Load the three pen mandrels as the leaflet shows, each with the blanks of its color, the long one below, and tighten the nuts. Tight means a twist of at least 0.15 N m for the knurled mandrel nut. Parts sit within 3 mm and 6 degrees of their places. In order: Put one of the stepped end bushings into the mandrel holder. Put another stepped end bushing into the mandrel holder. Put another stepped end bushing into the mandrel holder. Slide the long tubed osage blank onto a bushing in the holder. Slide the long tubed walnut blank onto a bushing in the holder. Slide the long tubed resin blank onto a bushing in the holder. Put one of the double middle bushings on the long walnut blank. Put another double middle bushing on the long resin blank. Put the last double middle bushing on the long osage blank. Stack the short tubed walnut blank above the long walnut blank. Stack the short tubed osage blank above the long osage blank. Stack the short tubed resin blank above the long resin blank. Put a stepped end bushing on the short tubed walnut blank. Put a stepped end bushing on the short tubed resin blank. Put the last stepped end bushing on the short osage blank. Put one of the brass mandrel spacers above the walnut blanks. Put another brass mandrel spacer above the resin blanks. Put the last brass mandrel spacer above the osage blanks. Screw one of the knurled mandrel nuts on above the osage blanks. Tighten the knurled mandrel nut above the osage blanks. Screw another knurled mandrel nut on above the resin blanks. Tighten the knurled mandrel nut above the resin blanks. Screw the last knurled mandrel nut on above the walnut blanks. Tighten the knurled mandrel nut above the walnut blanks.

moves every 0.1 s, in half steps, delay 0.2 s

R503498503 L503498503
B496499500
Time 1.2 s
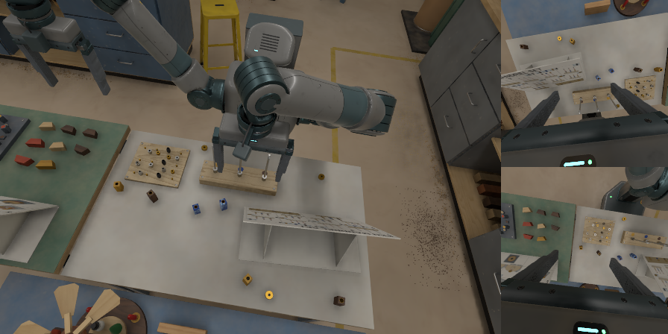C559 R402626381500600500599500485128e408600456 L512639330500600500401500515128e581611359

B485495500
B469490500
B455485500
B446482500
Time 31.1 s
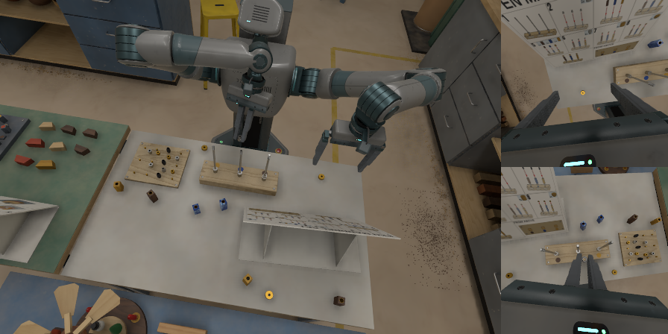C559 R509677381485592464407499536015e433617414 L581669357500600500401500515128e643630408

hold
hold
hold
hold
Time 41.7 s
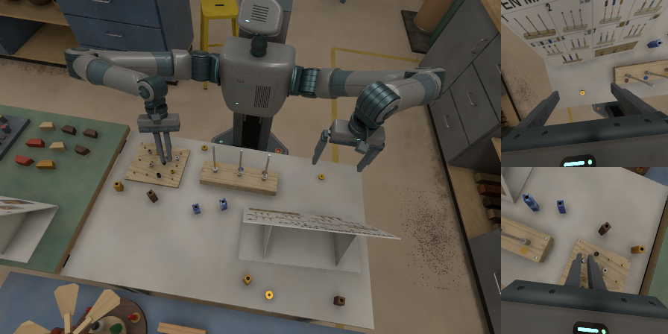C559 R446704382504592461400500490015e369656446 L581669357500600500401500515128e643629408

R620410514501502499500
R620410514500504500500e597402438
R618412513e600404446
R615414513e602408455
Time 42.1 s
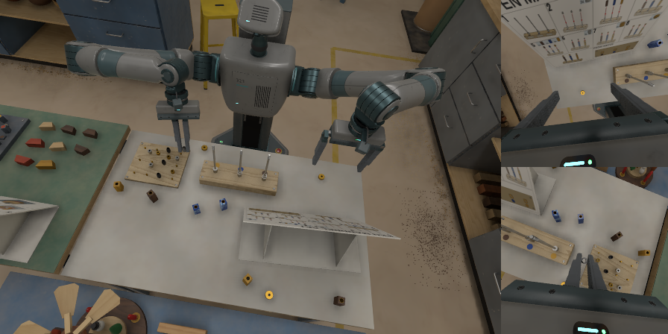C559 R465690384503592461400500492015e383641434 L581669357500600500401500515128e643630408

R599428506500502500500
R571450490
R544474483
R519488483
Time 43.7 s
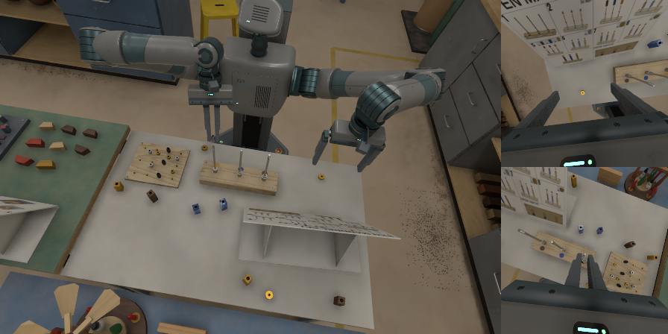C559 R484676382503592461400500494015e400627426 L581669357500600500401500515128e643630408

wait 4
R499500493
R500502482
R500504476
R501506477
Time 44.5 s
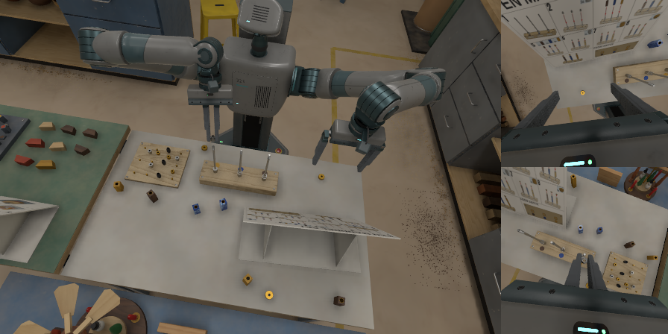C559 R484677381503592461400500493015e401628426 L581669357500600500401500515128e643630408

R501508486
R500508494
R500508500
R499508501
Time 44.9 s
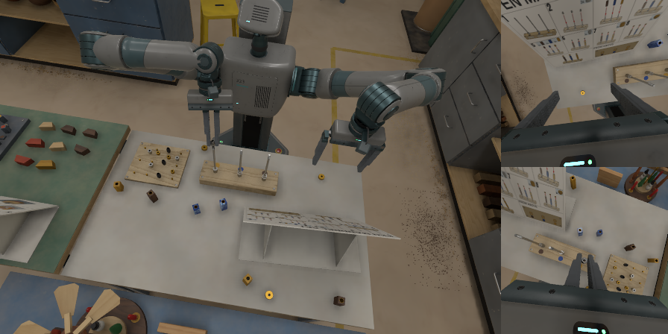C559 R484678378503592461400500494015e401629424 L581669357500600500401500515128e643630408

R499510501
R499516501
R500536503
R498560504
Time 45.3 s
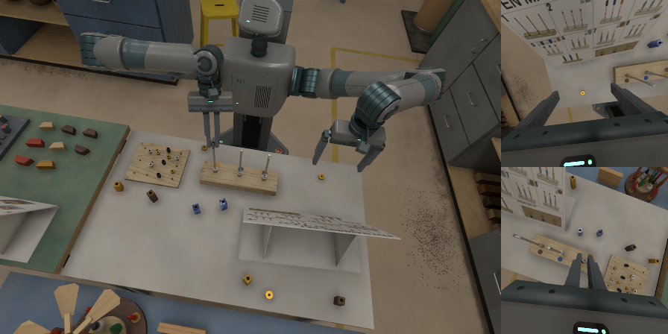C559 R484680378503592461400500493015e401630424 L581669357500600500401500515128e643630408

R499592501e490538477
R499606501e490544474
R499618501e492550470
R499620501
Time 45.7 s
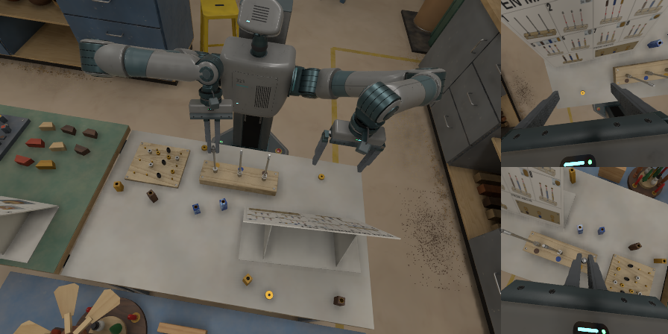C559 R484694378502592461400500494015e400634421 L581669357500600500401500515128e643629408

R500612503
R500598503
R500574503
R500548503
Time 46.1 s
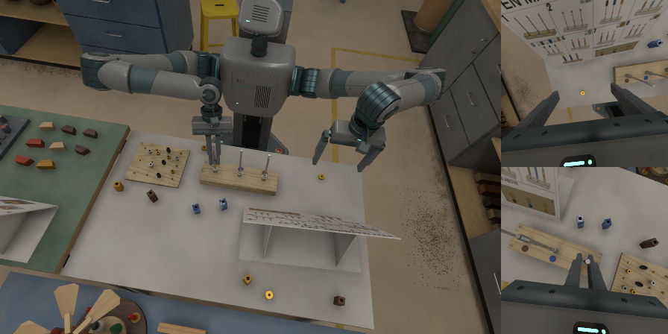C559 R484712378503592461400500494015e399643416 L581669357500600500401500515128e643630408

R500526503
hold
hold
hold
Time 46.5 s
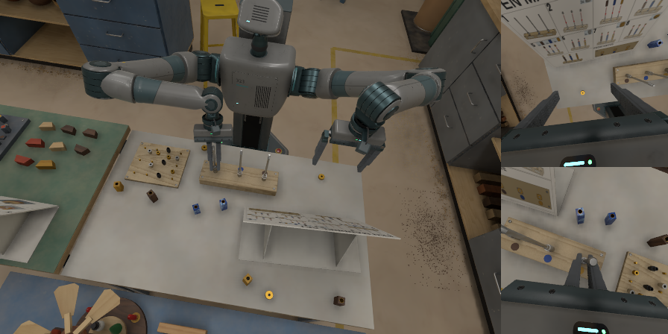C559 R484716378503592461400500494015e399647414 L581669357500600500401500515128e643630408

R500500503500500500521
hold
hold
hold
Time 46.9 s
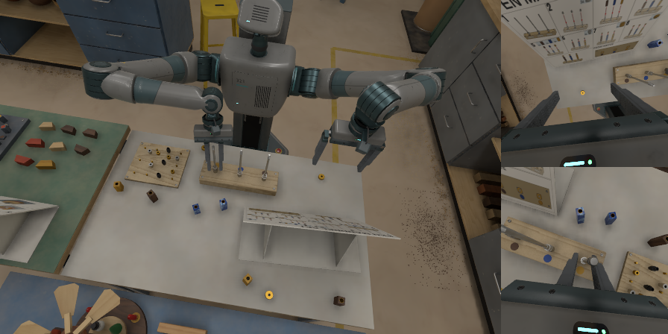C559 R484717378502592461400500494036e399647414 L581669357500600500401500515128e643630408

R498496507
R495490528
R495476552e494474521
R497446569503506500500
R503412570507514499500
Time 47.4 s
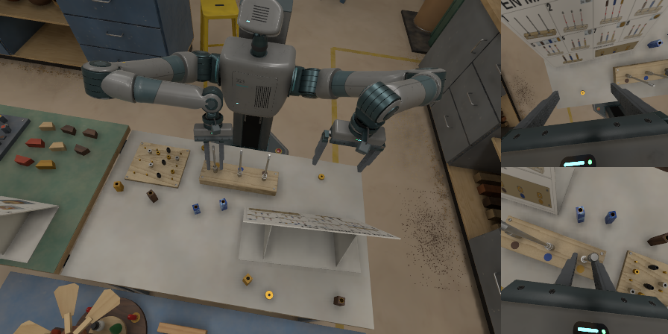C559 R484715382503592461400500494036e398646415 L581669357500600500401500515128e643630408

R510382553511524501500
R515364532516530500500
R522356510518536500500e554414524
R528356489520538498500
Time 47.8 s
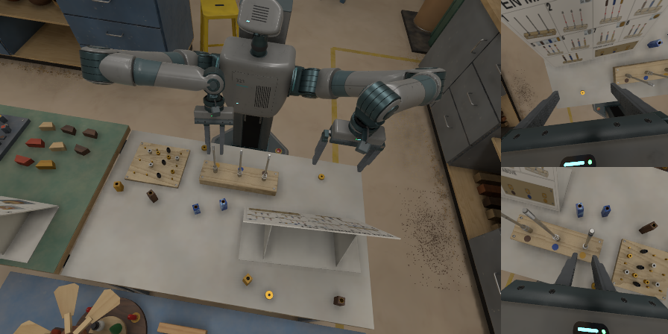C559 R485697390498594466400500506036e401634420 L581669357500600500401500515128e643630408

R535374458520542496500
R543402427520544496500
R546444398519544494500
R547484378519544494500
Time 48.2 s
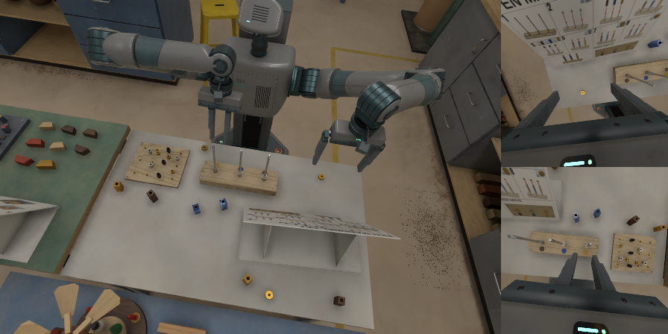C559 R491678383494597478404500528036e412623421 L581669357500600500401500515128e643630408

R540526371517542493500
R536556372516542491500
R527582383513538491500
R521600391510536491500
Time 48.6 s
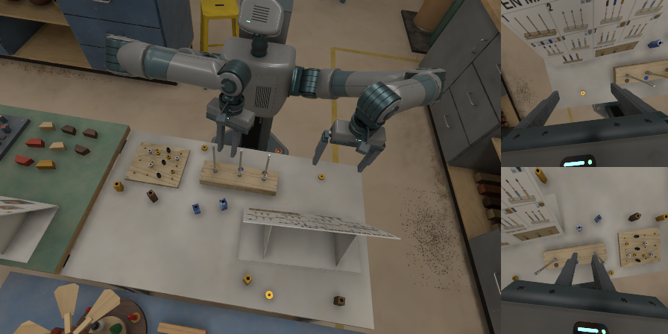C559 R498681363494599491413499550036e426626410 L581669357500600500401500515128e643630408

R514612405510534491500
R509614414509532492500
R507600432507528493500
R505578448505522493500
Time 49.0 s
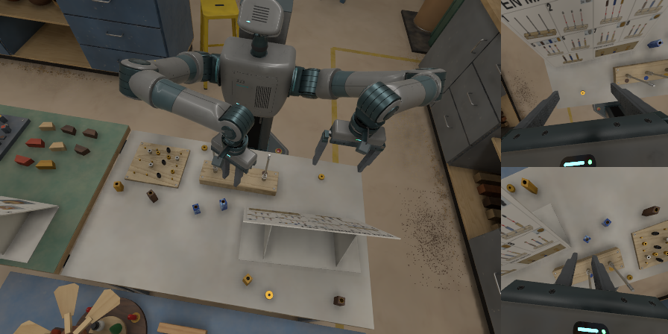C559 R501695349497600498423499564036e433637400 L581669357500600500401500515128e643630408

R503548470
hold
hold
hold
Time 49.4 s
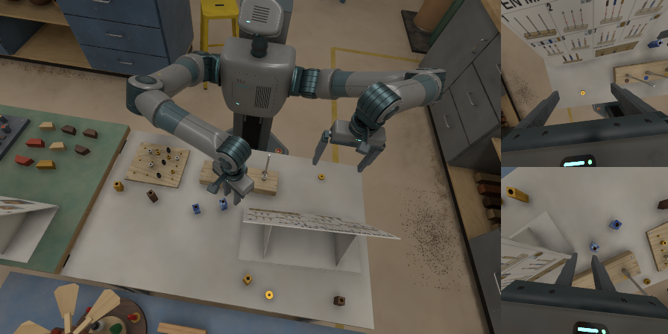C559 R502706343500600500429500571036e435643396 L581669357500600500401500515128e643630408

hold
hold
R497496503e503494500 L499496501
R497488503e504486499 L497488503e499492496
R497476503e504476499 L497476503e499480496
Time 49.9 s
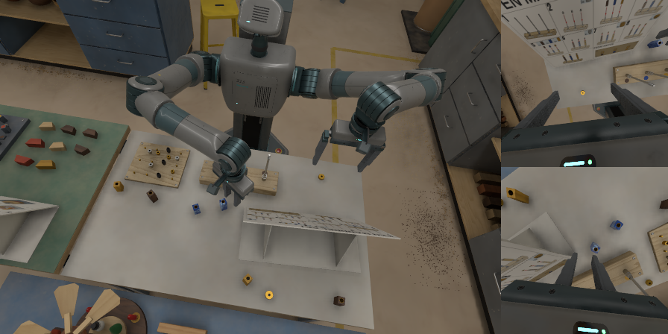C559 R502706343500600500429500571036e435643396 L581669357500600500401500515128e643630408

R499462501e503466497 L498462504e499466496
R499448501e503454497 L498448504e497452497
R499434501e504444499 L500436503e495442497
R499426501e506440500 L497426503e493438498
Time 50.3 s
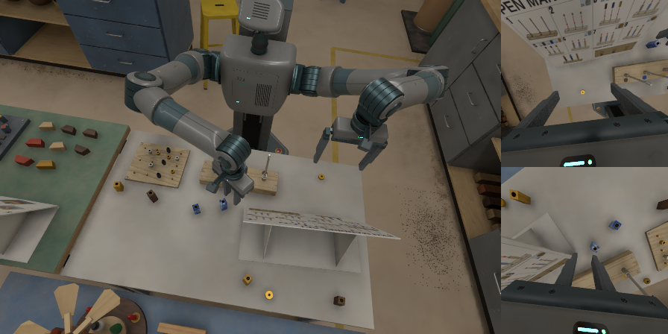C559 R501700342500600500429500571036e435638396 L581663357500600500401500515128e643625408

R500430503e504442499 L499430501e493440495
R498436504e504444499 L497434503e496442496
R498442504e503446497 L499440501e496444496
R497444503e503448497 L499444501e499446496
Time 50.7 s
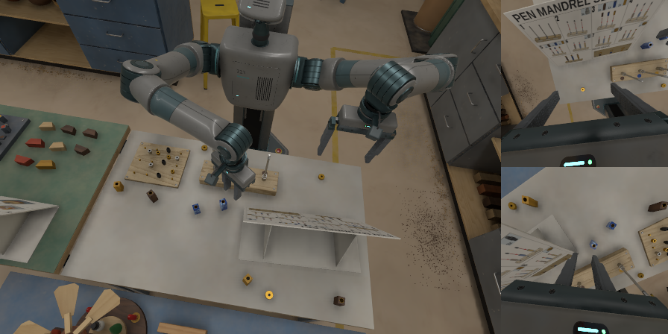C559 R502690343500600500429500571036e435628396 L581654357500600500401500515128e643615408

R499442501e503448497 L497442503e497446497
R499442501e503448497 L498440504e497446497
R499444501e503450497 L498442504e497446497
R498442504e503450497 L498442504e497446497
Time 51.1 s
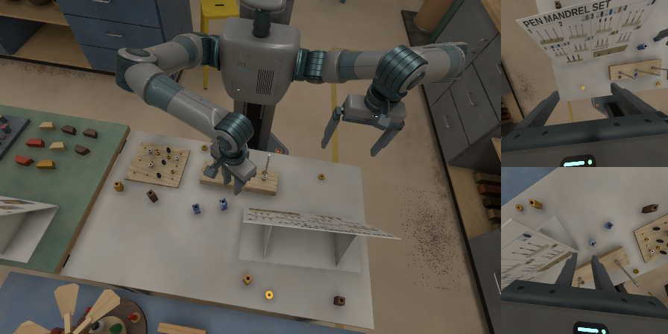C559 R501681342500600500429500571036e435619397 L581645357500600500401500515128e643606408

R498446504e503450497 L497446503e498448494
R498444504e503450497 L497444503e498448494
R497446503e503450497 L497444503e498448494
R497444503e503450497 L499442501e497446497
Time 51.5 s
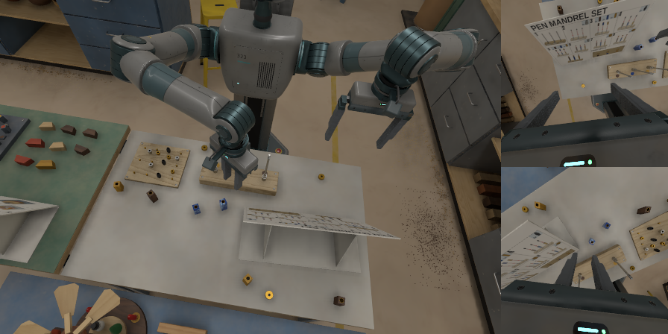C559 R501673343500600500429500571036e435610397 L581636357500600500401500515128e643598408

R497444503e503450497 L500444503e497446497
R500444503e504450496 L500446503e497448497
R500446503e504450496 L498446504e499448496
R500448503e503452495 L497448503e499448496
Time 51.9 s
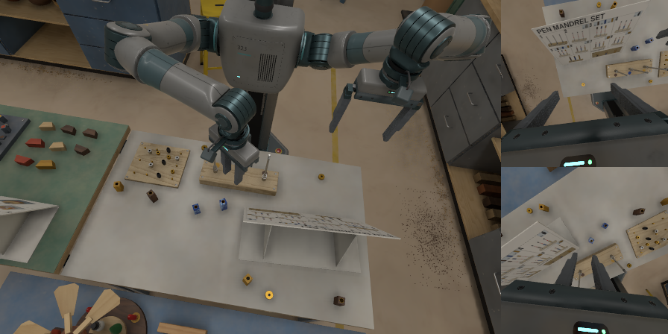C559 R501663342500600500429500571036e435602397 L581627357500600500401500515128e643589408

R497456503e500454494 L497454503e500450494
R497466503e500466494 L497466503e500462494
hold
L498490504
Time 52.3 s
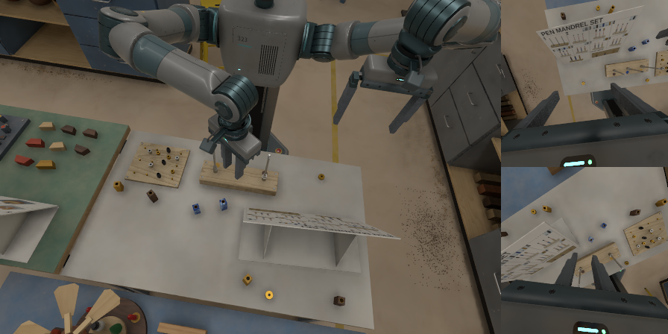C559 R501656343500600500429500571036e435594396 L581620357500600500401500515128e643581408

hold
hold
B503501500
B511503500
B522507500
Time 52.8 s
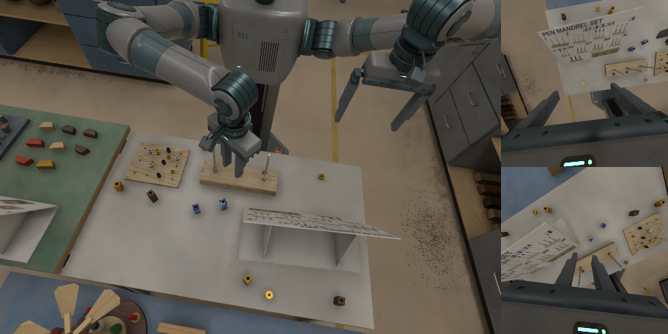C559 R501656342500600500429500571036e435593396 L581619357500600500401500515128e644580408

B533511500
B542514500
B547516500
B549516500
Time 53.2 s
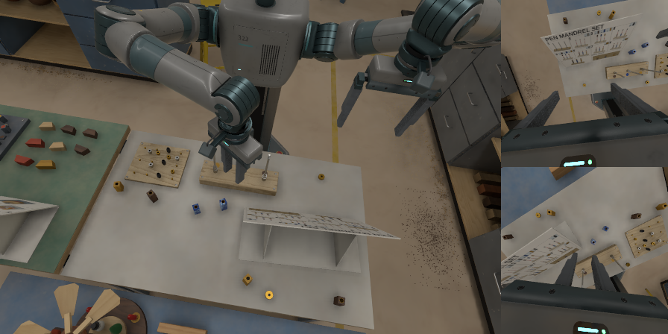C559 R503656330500600500429500571036e437593383 L583619345500600500401500515128e645580395

B547515500
B541513500
B532511500
B522508500
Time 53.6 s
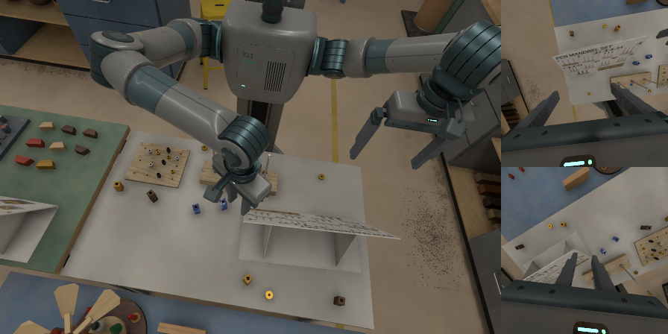C559 R507656312500600500429500571036e440593364 L587620326500600500401500515128e649580376

B511504500
hold
hold
L496496504
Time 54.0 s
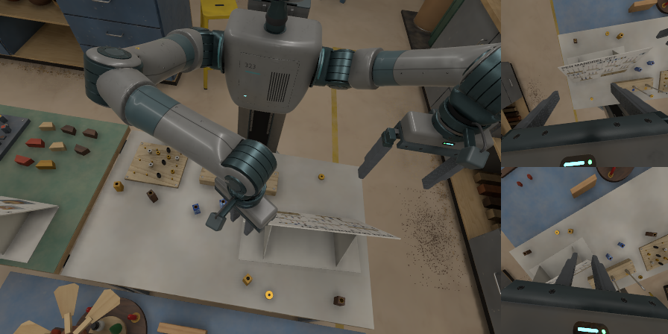C559 R508656304500600500429500571036e441592358 L588620319500600500401500515128e651580370

hold
hold
hold
hold
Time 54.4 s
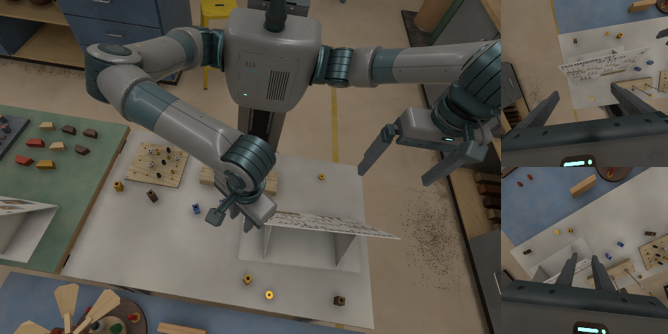C559 R508656304500600500429500571036e442593358 L588619319500600500401500515128e650580369

hold
hold
hold
hold
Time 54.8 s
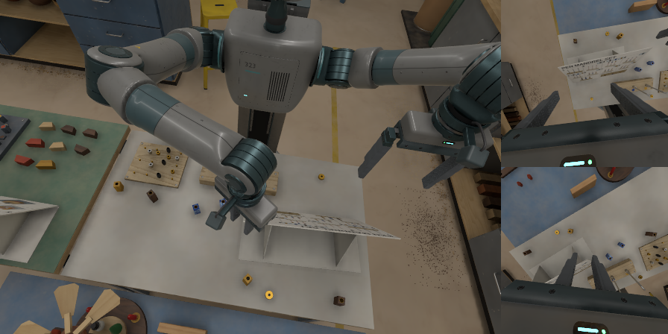C559 R508656304500600500429500571036e442593358 L588619319500600500401500515128e650580370

R500518484
R499538466
R501566441
R503588422
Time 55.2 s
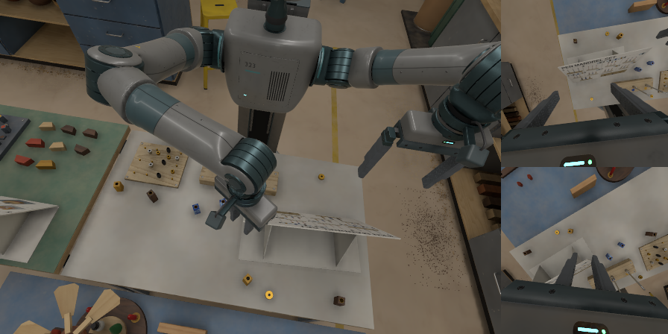C559 R508657303500600500429500571036e443594357 L588619319500600500401500515128e650580369

R507602414
R507612414
R509618425
R512626438
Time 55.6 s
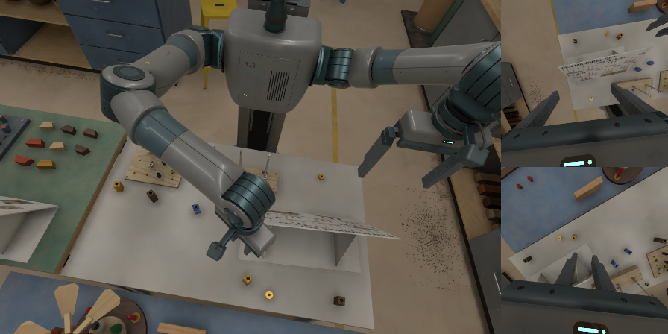C559 R509671291500600501429499571036e450605351 L588619319500600500401500515128e650580369

R515632460
R521636479
R524636497
R524628509
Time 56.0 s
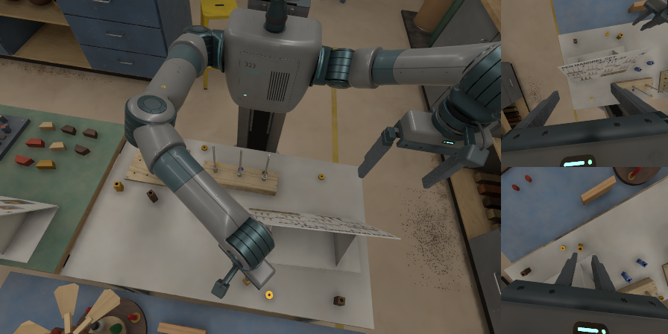C559 R512693281500600501429499571036e457619346 L588619319500600500401500515128e650580370

R519606512
R512580511
R504548507
hold
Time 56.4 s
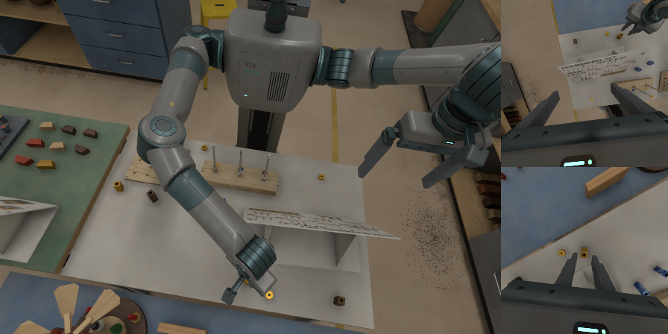C559 R515710281500600500429500571036e459629344 L588619319500600500401500515128e650580370

hold
R500500503
hold
R500498503
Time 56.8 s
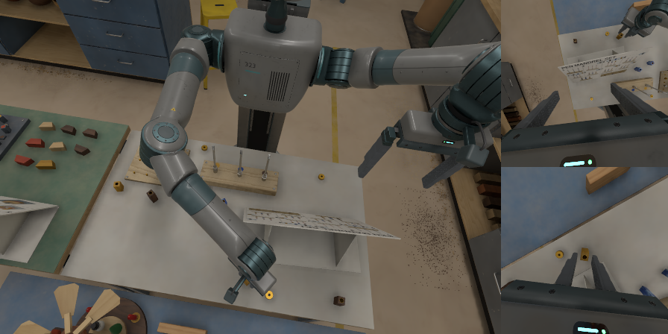C559 R516715282500600500429500571036e459631344 L588619319500600500401500515128e650580370

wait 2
R500512506500502500500
R501526507500504500500
R501538507
R500540506
R498534504
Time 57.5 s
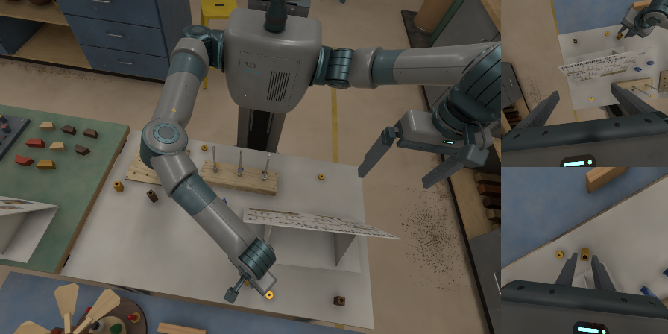C559 R516718282500600500430500572036e460633344 L588619319500600500401500515128e650580370

R498526504
R498516504
hold
R499500501
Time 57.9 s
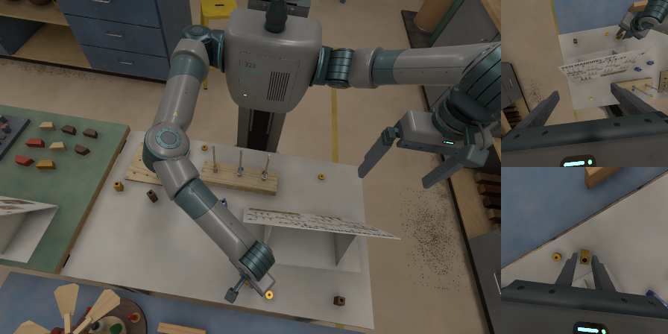C559 R516723283500600500430500572036e460636344 L588619319500600500401500515128e650580370

R499498501
hold
hold
R498498504500500500465
hold
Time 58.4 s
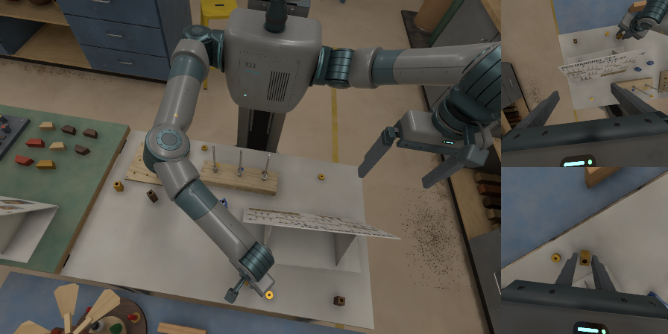C559 R516724282500600500430500572036e460636344 L588619319500600500401500515128e650580370

hold
hold
R499486501
R499468501499498499500
R493438504499492499500
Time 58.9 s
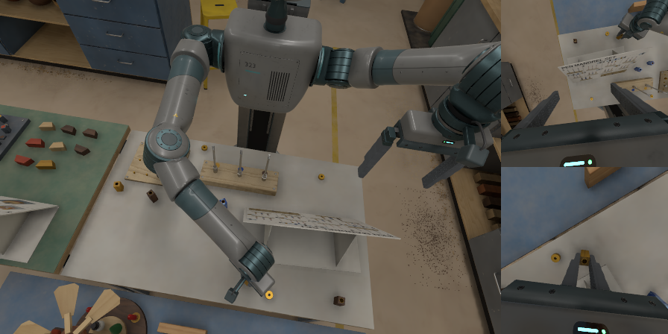C559 R516723283500600500430500572021e460636344 L588619319500600500401500515128e650580370

R485408510499482499500
R469390519500472500500
R450382531500464500500
R432388550501460501500
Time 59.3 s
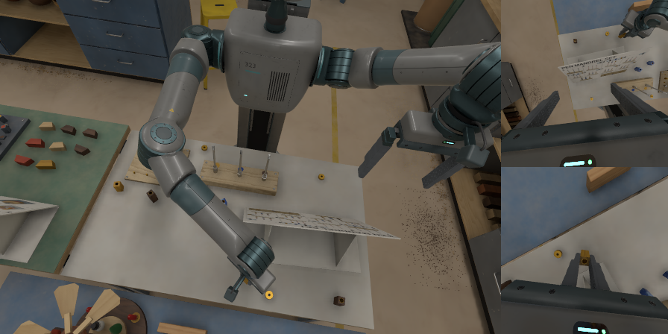C559 R514712283500600499425501566021e456629345 L588619319500600500401500515128e650580370

R424398570503458500500e402428534
R427410589503458500500
R434420607503460500500
R443430620503462500500
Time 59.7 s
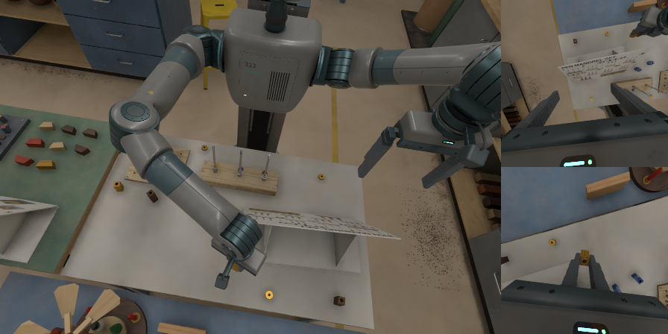C559 R504696292500600499412500548021e441616350 L588619319500600500401500515128e650580370

R451438629503466500500
R457444632503466500500
R462448630501468499500
R467454617503470500500
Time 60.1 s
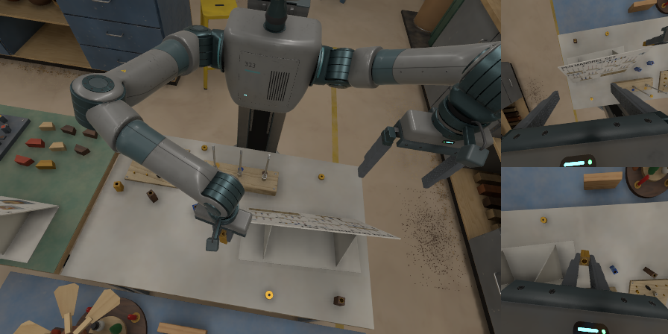C559 R495684313500600499404500528021e425608358 L588619319500600500401500515128e650580370

R474464595503476500500
R482476567503482500500
hold
hold
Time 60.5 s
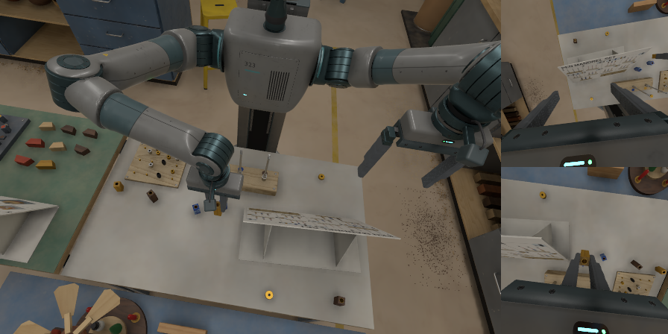C559 R491679327500600499401500515021e415604365 L588619319500600500401500515128e650580370

hold
hold
hold
B499500500
B491500500
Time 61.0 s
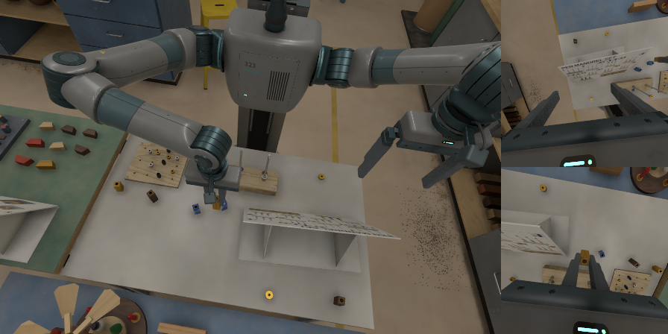C559 R490678328500600500401500514021e414604366 L588619319500600500401500515128e650580369

B477500500
B461499500
B449499500
B442499501
